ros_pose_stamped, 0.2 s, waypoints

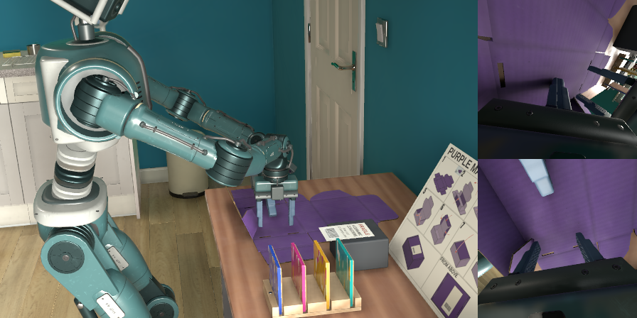R 460 -55 790, -3 0 -100, 100 -8 -3, 70. L 470 38 775, 1 -67 -75, 0 -75 67, 0. Base. Camera 152 -1653 1520, 13 94 -32, 99 -15 -5
right_pose: {position: {x: 0.4602, y: -0.0553, z: 0.7899}, orientation: {x: -0.733, y: -0.680, z: 0.011, w: 0.012}}
right_gripper: {position: 0.0704}
left_pose: {position: {x: 0.4698, y: 0.0384, z: 0.7751}, orientation: {x: 0.934, y: 0.003, z: 0.004, w: 0.356}}
left_gripper: {position: 0.0000}
base: {forward: 0.0000, left: 0.0000, turn_left: 0.000}

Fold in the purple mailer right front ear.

right_pose: {position: {x: 0.4941, y: -0.0612, z: 0.7909}, orientation: {x: -0.770, y: -0.637, z: 0.021, w: 0.027}}
left_pose: {position: {x: 0.4668, y: 0.0411, z: 0.7536}, orientation: {x: 0.940, y: 0.004, z: -0.002, w: 0.341}}
left_gripper: {position: 0.0005}
base: {forward: -0.0002, left: 0.0001, turn_left: 0.000}
